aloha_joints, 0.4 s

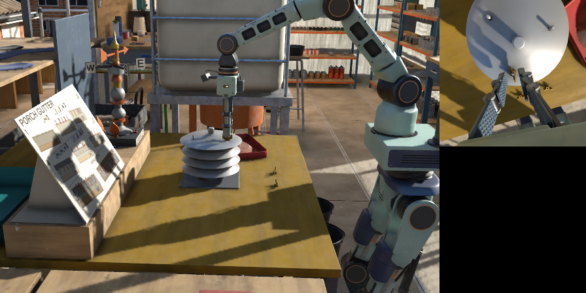R joints -18 37 -23 84 15 63 -2, 586 19 1072, 0 0 -100, -12 -99 0, 26. Torso joints 437. Base. Camera 556 1664 1548, 3 -95 -31, -100 -4 1
[-0.310, 0.638, -0.409, 1.463, 0.266, 1.097, -0.030, 0.19, 0.437, 0.000, 0.000, 0.000]

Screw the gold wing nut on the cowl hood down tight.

[-0.294, 0.644, -0.384, 1.472, 0.256, 1.077, -0.111, 0.19, 0.437, 0.000, 0.000, 0.000]
